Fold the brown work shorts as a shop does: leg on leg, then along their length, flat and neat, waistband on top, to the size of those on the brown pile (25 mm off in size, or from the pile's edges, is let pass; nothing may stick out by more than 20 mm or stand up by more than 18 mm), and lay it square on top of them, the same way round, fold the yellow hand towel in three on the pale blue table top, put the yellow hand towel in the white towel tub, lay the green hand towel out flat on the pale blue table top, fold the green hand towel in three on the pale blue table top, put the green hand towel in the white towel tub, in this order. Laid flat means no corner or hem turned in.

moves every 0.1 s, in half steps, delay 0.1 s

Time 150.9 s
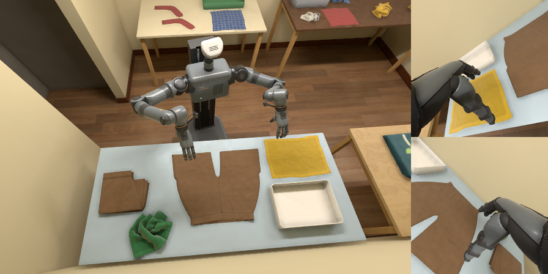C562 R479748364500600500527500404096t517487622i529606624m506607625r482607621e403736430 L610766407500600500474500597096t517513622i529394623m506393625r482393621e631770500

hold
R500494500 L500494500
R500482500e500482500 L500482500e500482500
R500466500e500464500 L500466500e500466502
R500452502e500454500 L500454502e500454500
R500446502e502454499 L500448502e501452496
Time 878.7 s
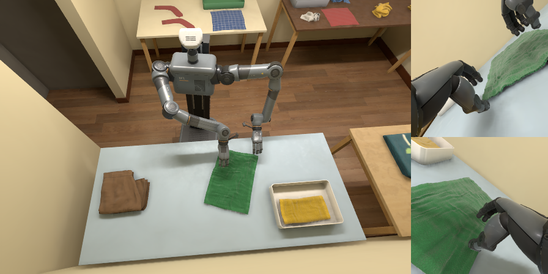C562 R534813372503600492497492400059t517509624i527584625m506585625r484585621e448743426 L587817393505584445507554584051t516487624i527420625m506419624r484419621e606715479

R497500495502504500500 L491482469503498503500t500502500i500498500m500499500r500498500
R497500495 L491476459m500499500
R495500495500504500500 L487474450504496501500t500502500i500498500m500498500r500498500
R496500493502506499500 L484474445503494503500
R496502493502506499500 L484478447505496503500t501502500i500498500
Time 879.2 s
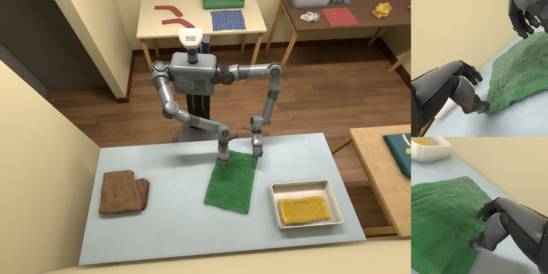C562 R533813371503600494494494400059t517509624i527584625m506585625r484585621e449743426 L584812382505585448504552586056t516489624i527417625m506417624r484417621e606716478

R496502493502506500500 L489484450510500502500r500499500
R496500493502506500500 L490494457514502501500t500501500
R496500493502506499500 L489498458518506502500
R496502493502506499500 L488500462522508503500
R497504495502506500500 L490500463522508501500
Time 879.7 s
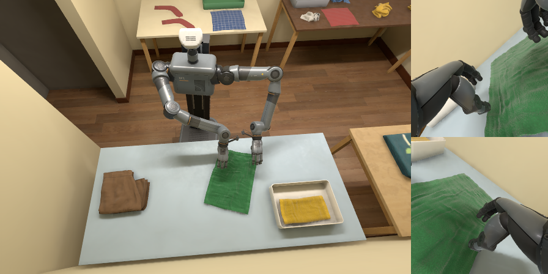C562 R532813369503600496488496401059t517509624i527584625m506585625r484585621e450744426 L581810370502592460505540592058t517491624i527416625m506416624r484416621e607720474

R499504498500506500500 L490502465522508501500
R499508498500504500500 L491504467522508503500
R497510495500504500500 L491504469520508503500
R497514497 L492506473520508503500
R497516497502502499500 L493508478520508503500
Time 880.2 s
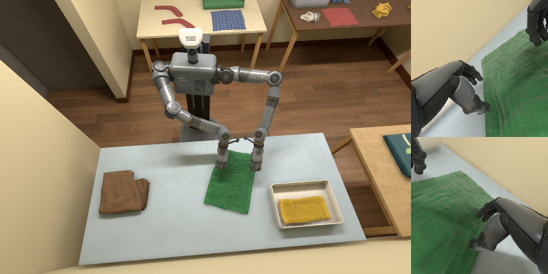C562 R532815368503600496483497401059t517509624i527584625m506585625r484585621e451746427 L578811362497598480512520597058t517491624i527416625m506416624r484416621e605722465

R497518497502502499500 L494508480520508501500
R499520498500502500500 L497510485520508501500e473466447
R499522498500502500500 L498516491516506500500e478476460
R498520500500502500500 L500524500511504498500e484492470
R498516500500502500500 L502530500504502499500e495512485
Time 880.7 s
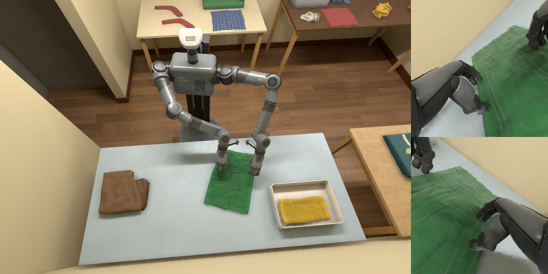C562 R531821367503600498481498402059t517509624i527584625m506585625r484585621e453749429 L576816358495600498519503598058t517491624i527416625m506416624r484416621e599715453

R500512500500502500500 L502534500e502528492
R500508500 L501530502e504526499
R500506500 L500518500e502518499
Le502510500
hold
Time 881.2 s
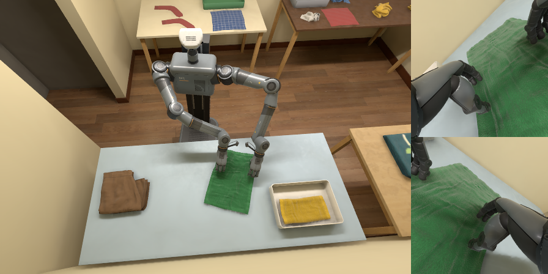C562 R531824367503600497480498402059t517509624i527584625m506585625r484585621e454750430 L577823359495600499520502598058t517491624i527416625m506416624r484416621e600721452

hold
hold
R500500500 L500502500
R499506498 L496506499
R499512496 L495510497
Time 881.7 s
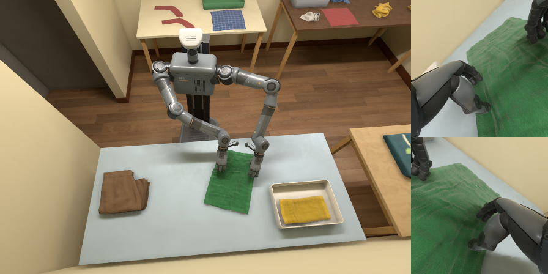C562 R531824367503600497480498402059t517509624i527584625m506585625r484585621e454750430 L576823359495600499520502598058t517491624i527416625m506416624r484416621e600721452

R499514494 L493514496
R499514496 L493516496
R500514498 L494514499
R500512498 L498512500
R500510500 L500510500
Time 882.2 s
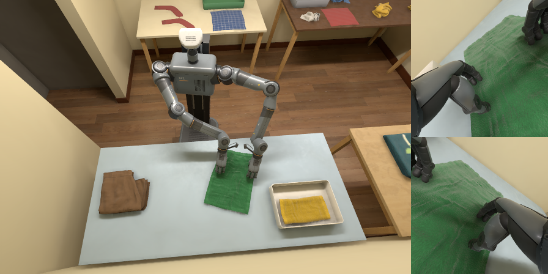C562 R531827366503600497481498402059t517508624i527584625m506584625r484585621e456752431 L575827358495600499519502598058t516491624i527416625m506416624r484416621e600725451

R500508500t500501500 L500510500
R500506500
L500508500502500500500t501500500m500499500
hold
L500506500
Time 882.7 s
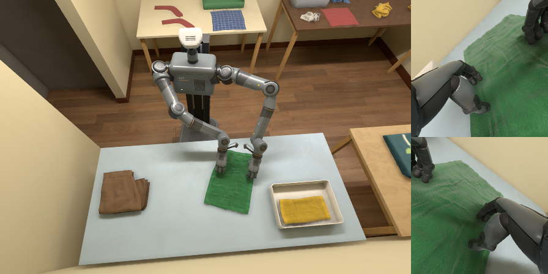C562 R531827366503600497481498402059t517509624i527584625m506585625r484585621e456752431 L575827358495600499519502598058t516491623i527416625m506416624r484416621e599725450

Rt500501500 Lm500499501
Rm500499500
Lt502500500
Li500501499
Rt500503500i500498500m500498500r500498500 Lt501498500m500501500r500502500
Rt500506500i500497500r501494500 Lt500496500i500501500r501506500
Rt500512500i500494500m500497500 Lt500489500i500504501m500503500
Rt501517498i499491499m500495499r500495500 Lt501484499i499508500m500505499
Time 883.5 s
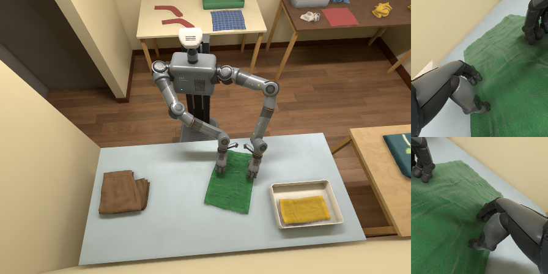C562 R531827366503600497481498402053t517513624i527581625m506583625r484580621e456752431 L575827358495600499519502598054t517488623i527417625m506417625r485420621e599725451

R500506498t501516498i499492499m500494499r500496500 Lt501485498i499508499m500506499r500503500
Rt501510499i500494500m500494500r500495500 Li500507499m500506499r500505500
Rt500503500i500496500m500495500r501494500 L502506500t500495500m500505500r500505500
Rt500498500i500499500m500498500r500497500 L502506500t500501501i500501501m500502501r500502500
Rt499493501i500503500m500501500r500502500 Lt500507502i500498501m500499501r500498500
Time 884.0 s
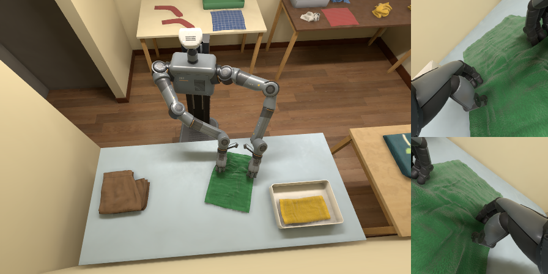C562 R531827366503600497480498402031t518526622i526572624m506575624r485573621e456752432 L575827358495600499519502598032t518474622i526426624m506424624r485426621e599725451

Rt499489501i501506500m500503500r499506500 Lt499511501i500496501m500497501r500496500
Rt499489501m500503501 Lt499511501i500496500r500496500
Rt500490501i500504500m500503501 Lt499510501i500496500m500497501
Rt500492501i500503501 Lt500508500
Lt500507500m500497500
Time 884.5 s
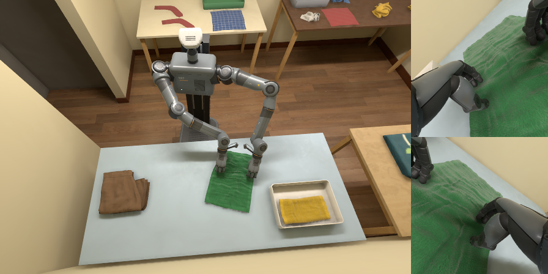C562 R531827366503600497480498402047t517515623i526579625m506578624r485578621e456752432 L575827358495600499519502598046t517484624i526421625m506422625r485422621e599725451

Rt500499500i500498500m500499500r500499500 Lt500502500i500501500m500500501r500501500
Rt500506500r500495500 Lt500494500i500503500m500501500r501506500
Rt500513499i500494499m500497500 Lt501487499i500506499m500503499
Rt501518497i499492499m500496499 Lt501482498i499508499m500505499
Rt501516497i499492499m500495499r500497500 Lt501484497i499508499m500505499r500502500
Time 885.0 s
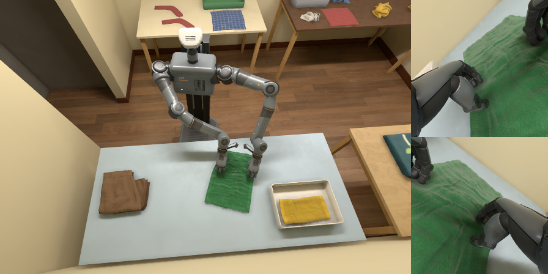C562 R531827366503600497480498402034t517524623i526574624m506576624r485574621e456752432 L575827358495600499519502598034t517476623i526426624m506424624r485427621e599725451

Ri500494499m500495499r500496500 Lt501490498m500505500r500503500
R500506500t500501500i500497500m500496500r500495500 Lt500497500m500504500r500505500
Rt500497502i500500501m500498501r500496500 L501506502t500502501i500501500
Rt499495502r500497500 Lt500504502m500502501r500504500
Rm500499501r500497500 L501508502t500505502
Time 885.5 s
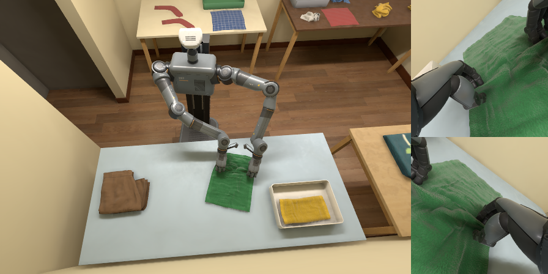C562 R531828366503600497481498402023t517531622i526569624m506571624r486568621e456753432 L575827358495600499519502598022t518469622i526431624m506430624r486432621e599725451

Rm500498500r500497500 Lr500502500
Lr500502500
Rt500497501m500499500 Li500500501
Rt500496501m500500501r500501500 Lt499504501i500499501r500499500
Rt500493501i500502500m500502501r500505500 Lt499507501i500497501m500498501r500495500
Rt499491501i500503500m500503500r499507500 Lt499509501i500496500m500497501r499493500
Ri500504500m500503500r499506500 Lm500496500r499494500
Rt499492501m500503501 Lt500508500i500497500
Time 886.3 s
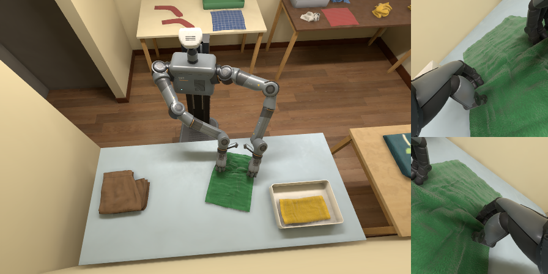C562 R531827366503600497480498402029t517525623i526571624m506571624r485571621e456753432 L575827358495600499519502598029t517474623i526429625m506430624r485429621e599725451

Rt500493501m500503501 L502508500t500508500m500496500
Rt500493501 Lm500497501
Rt500497500i500499500m500499500r500498500 Lt500502501i500501500m500500501r500501500
R502506500t500504500m500499500r500495500 Lt500496500i500502500r500505500
Rt500510498i500496499m500497499 Lt501489499i500505499m500502500
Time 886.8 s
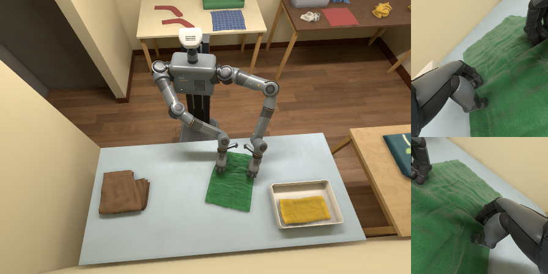C562 R530827366503600497480498402035t517521623i526573624m506573624r485572621e456752432 L575827358495600499519502598036t517480623i526427625m506427624r485428621e599725451

Rt501516497i499493499m500496499 Lt501483497i499509498m500504499
Rt501515497i499493499m500496499r500498500 Lt501485497m500504499r500502500
Ri500494499m500496500r500498500 Lt501490497i499506499m500504499r500503500
R501504502r500497500 Lt500496499m500503500r500503500
R501506502t500499501i500499501r500497500 Lt500502501i500501501r500503500
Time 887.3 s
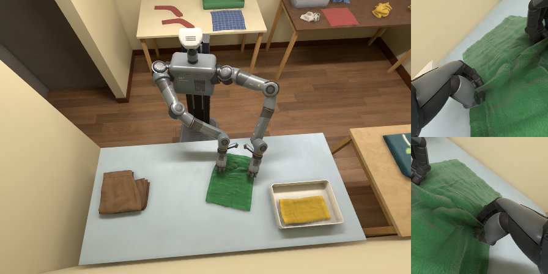C562 R531828366503600497480498402011t518538620i525565623m506567623r486567621e456753432 L575827357495600499519502598011t518462620i525437623m506432623r486434621e599725451

Rt500496502i500501501r500497500 L500506502t499505502i500499501r500503500
Rt500495502m500499501r500497500 Lt500506502m500500501r500503500
Rt499495502 L500508502m500500501
Rr500498500 Lt500504502i500498501r500502500
hold
Rt500496501i500501501r500501500 Lt499504501r500499500
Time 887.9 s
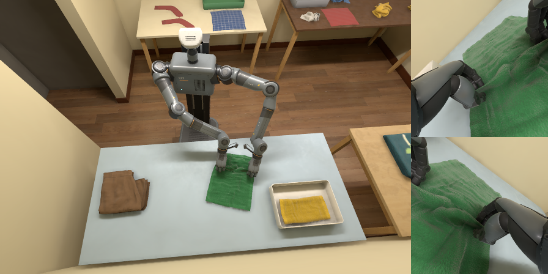C562 R531828366503600497480497402014t517535622i525565624m506566624r486562621e456753432 L575827358495600499519502598016t517467623i525436624m506434624r486438621e599726451

Rt500493501i500502501m500501501r500503500 Lt499506501i500498500m500499501r500496500
Rt499492501i500502501m500502501r500505500 Lt499507501i500497500r500495500
Rt499492501i500502500r500505500 Lr500496500
Rt499493501i500503500 Lt500506501i500497501
R502506500t500496501i500501500m500500501r500499500 Lt500503501i500500501m500501501r500501500
Ri500501500m500501500 L501508502t500497500i500501500m500500501r500504500
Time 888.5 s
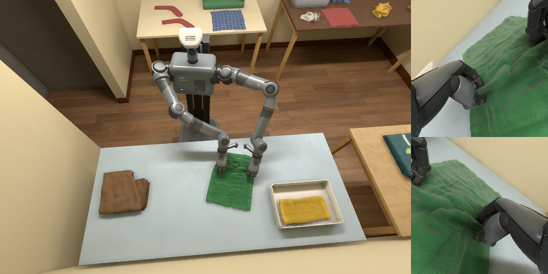C562 R531827366503600497480498402022t517528623i525567624m506566624r486567621e456753432 L575827358495600499519502598021t517471623i525433625m506434624r486434621e599725451

Rt500504500i500498500m500499500r501494500 Lt501491499i500504499m500502500r500505500
Rt501509498i500495499m500498499 Lt501489497i500506498m500503499
Rt501513496i499493498m500497499 Lr500503500
Rt501513496i499493498m500496499r500498500 Lt501493498i500505499m500503499
Lt501494499
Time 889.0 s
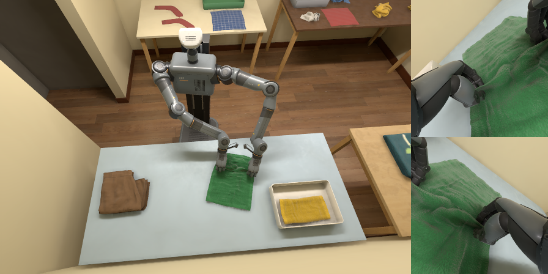C562 R531828366503600497480498402006t518539620i525561623m506563623r486561621e456753432 L575827358495600499519502598006t518461621i525439623m506437623r486439621e599725451

Lt501494498i500504499m500502500
R501506502t501505499i500496500m500498500r500499500 L501508502t500493498i500504499m500502500r500501500
Rm500497500 Li500505499m500503500r500502500
Ri500495499r500498500
Rt501506498m500497499r500498500 Lt501495498
Ri500495498m500497499r500498500 Lt501494498r500501500
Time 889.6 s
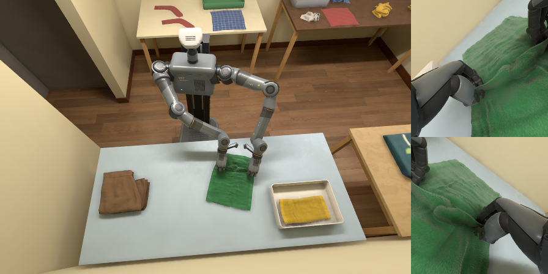C562 R531828366503600497480497402004t518540621i525560623m506561623r486558621e456753432 L575827358495600499519502598003t518459621i525440624m506439623r486442621e599726451

Rt501507498 Lt501493498i500505499m500502500
Ri500495499
Li500506499m500503500
Lt501492497r500501500
Ri500494498m500496499r500499500 Li499507498
Rt501508497 Lt501491497m500503499r500501500
L501508502r500501500
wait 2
R501500502 L501502502
R501492502 L501492502
R500476500500500500500 L502476500499498498500
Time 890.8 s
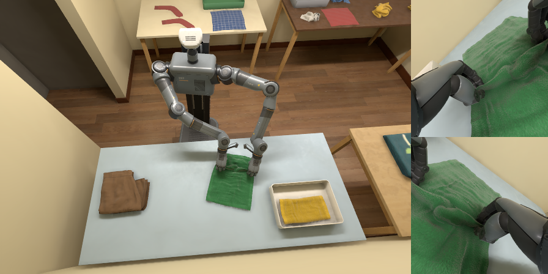C562 R531827366503600497481498402003t518541621i525560624m506560623r487557621e456752431 L575826358495600499519502598002t517459622i525440624m506440624r487444621e599724451

R498456500498500501500 L500456498497498497500
R496438499497498503500e484460482 L498438500497498497500m500503499
R494426499495498503500e485440478 L497422497494498499500r500501500
R491418494493498504500e480438481 L497418497492496498500
R492416492489496504500e477446482 L495414497488496499500
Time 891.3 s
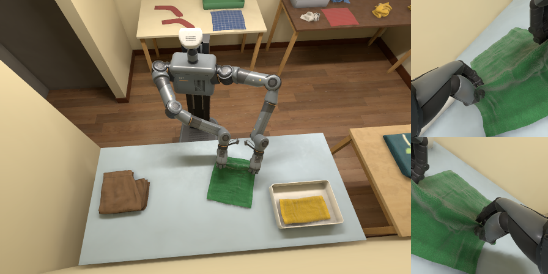C562 R530810365501600493482493402003t518541621i525560624m506560623r487557621e451741426 L575809357497600494517507598002t517459622i525440624m506441624r487444621e601716457

R490414491489496504500e477454484 L493414496487498501500t501491497
R486414491489498504500e476452488 L489412495487498501500
R484416490489498504500 L485414494487496501500
R481418494487498503500 L482416496487496501500t501491497i499508498
R478418497487496503500 L480418499487496501500
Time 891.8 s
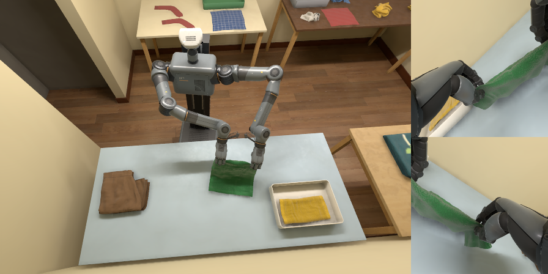C562 R526787362498598481485481403003t518541621i525560624m506560623r487557621e444728423 L572785355497598481514519597002t517459622i525439625m506440624r487444621e603711468

R473420502487496503500e464454494 L476420505487496501500i499508497
R468422505487496501500e456466494 L469422511487496501500t501490497m500504499r500501500
R463424508487494501500 L464422514487496501500i499508497
R458428511489494502500 L461426518487496501500
R458434511489496502500 L458434521489496502500i499509497
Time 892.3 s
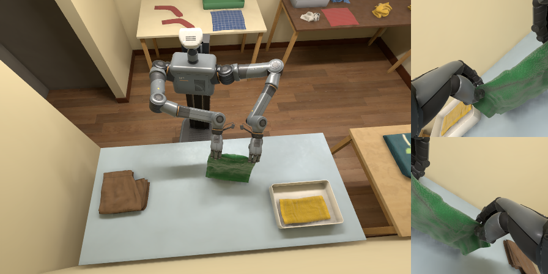C562 R517765363498595469490469405002t518541621i525560624m506560623r487557621e431718422 L563764358497595470510531595002t517458622i525439625m506440625r487445621e604709477

R464446512491498502500 L463446520490496500500i499510497m500505498r500501500
R471458510493498503500 L472458516492496500500
R480470506496498501500 L479472510496498501500
R487484503 L488482506t501490496
R493494503e493490503
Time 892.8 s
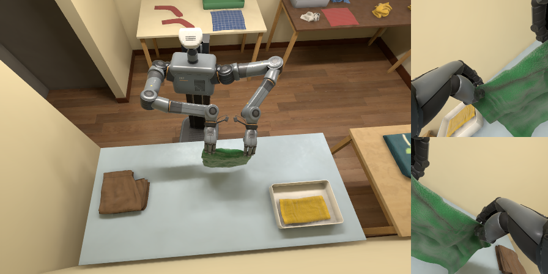C562 R510755365498593464492464407002t518541621i525560624m506560623r487557621e422714423 L556753362498593464507536593002t517458622i525439625m506441624r487446621e604708480

hold
R502500500498500501500 L500500500
hold
R500500500500500500500
L500500500498500500500
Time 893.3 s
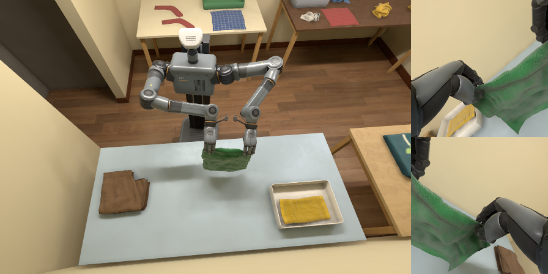C562 R510755365497593463492463407002t518541621i525560624m506560623r487557621e422713423 L556753362498593464507536593001t517458622i525439625m506441624r487446621e604708480

hold
hold
hold
hold
hold
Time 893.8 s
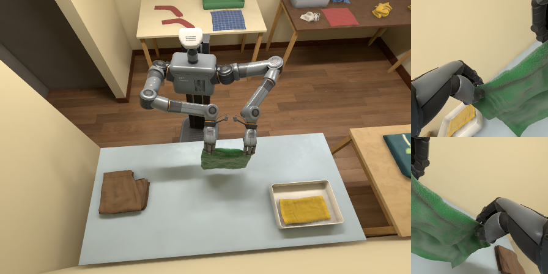C562 R509755365497593464492463407002t518541621i525560624m506560623r487557621e422713423 L556753362498593463507537593001t517458622i525439625m506441624r487446621e604708480

hold
hold
hold
hold
hold
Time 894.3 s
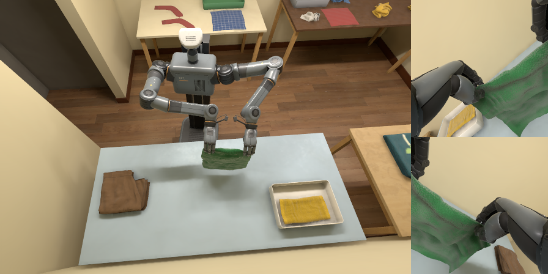C562 R509755365497593464492463407002t518541621i525560624m506560623r487557621e422713423 L556753362498593463507537593001t517458622i525439625m506441624r487446621e604708480

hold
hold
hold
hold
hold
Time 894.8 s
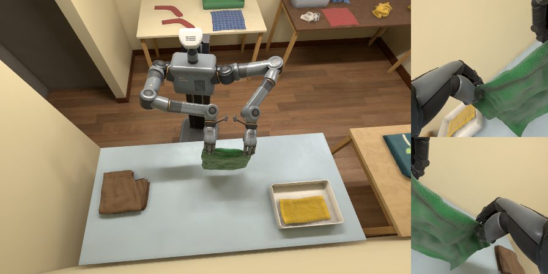C562 R509755365497593464492463407002t518541621i525560624m506560623r487557621e422713423 L556753361498593463507537593001t517458622i525439625m506441624r487446621e604708480

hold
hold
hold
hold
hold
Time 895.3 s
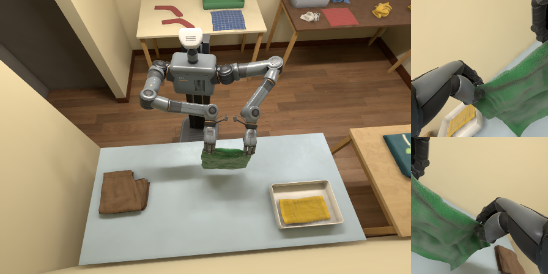C562 R509755365497593464492463407002t518541621i525560624m506560623r487557621e422713423 L556753361498593463507537593001t517458622i525439625m506441624r487446621e604708480

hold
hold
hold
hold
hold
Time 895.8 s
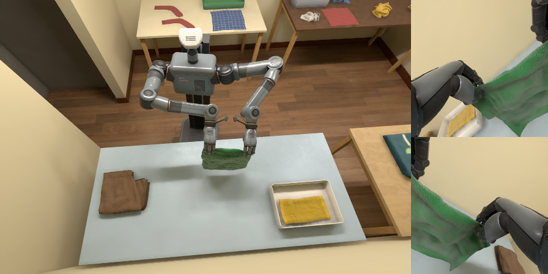C562 R509755365497593464492463407002t518541621i525560624m506560623r487557621e422713423 L556753361498593463507537593001t517458622i525439625m506441624r487446621e604708480

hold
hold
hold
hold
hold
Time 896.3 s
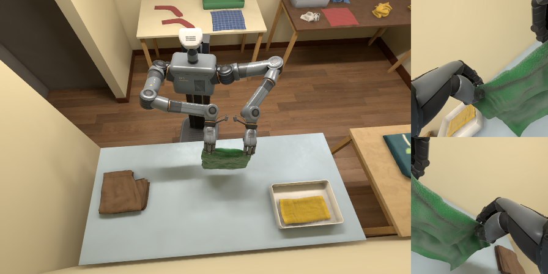C562 R509755365497593464492463407002t518541621i525560624m506560623r487557621e422713423 L556753361498593463507537593001t517458622i525439625m506441624r487446621e604708480

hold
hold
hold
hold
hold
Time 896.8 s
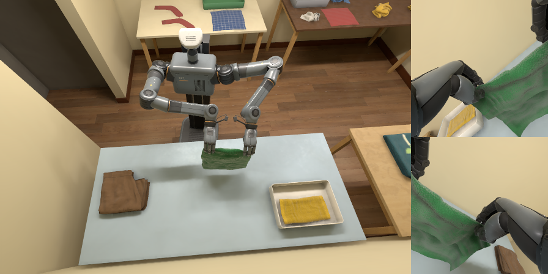C562 R509755365497593464492463407002t518541621i525560624m506560623r487557621e422713423 L556753361498593463507537593001t517458622i525439625m506441624r487446621e604708480

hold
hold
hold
B495500502
B483500507
B468500515
